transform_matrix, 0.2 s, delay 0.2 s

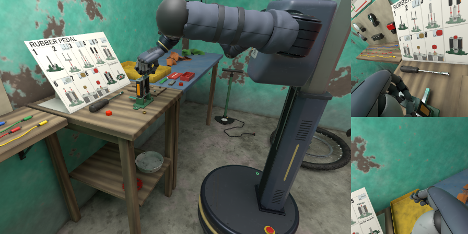R 511 -287 1089, 65 50 -57, 64 -76 7, 96, tips 15 -12 123, 21 106 124, 4 106 125, -13 107 122, -28 104 102. L 563 47 922, 14 -7 -99, -81 -59 -7, 0, tips 18 -35 107, 19 -55 108, 7 -45 65, -10 -43 57, -22 -42 52. Base. Camera 271 870 1190, 16 -86 -48, -98 -20 3
right matrix: 0.400 0.642 0.654 0.511 0.412 -0.764 0.498 -0.287 0.819 0.070 -0.570 1.089; gripper: 0.096; thumb: 0.015 -0.012 0.123; index: 0.021 0.106 0.124; middle: 0.004 0.106 0.125; ring: -0.013 0.107 0.122; little: -0.028 0.104 0.102
left matrix: 0.576 -0.806 0.139 0.563 -0.805 -0.588 -0.073 0.047 0.141 -0.070 -0.988 0.922; gripper: 0.000; thumb: 0.018 -0.035 0.107; index: 0.019 -0.055 0.108; middle: 0.007 -0.045 0.065; ring: -0.010 -0.043 0.057; little: -0.022 -0.042 0.052
base: 0.000 0.000 0.000

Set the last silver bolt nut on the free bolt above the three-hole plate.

right matrix: 0.400 0.642 0.654 0.512 0.412 -0.764 0.497 -0.286 0.818 0.071 -0.570 1.089
left matrix: -0.136 -0.990 0.025 0.566 -0.987 0.134 -0.088 0.047 0.084 -0.036 -0.996 0.920; thumb: 0.018 -0.040 0.105; index: 0.020 -0.051 0.106; middle: 0.007 -0.044 0.065; ring: -0.010 -0.042 0.057
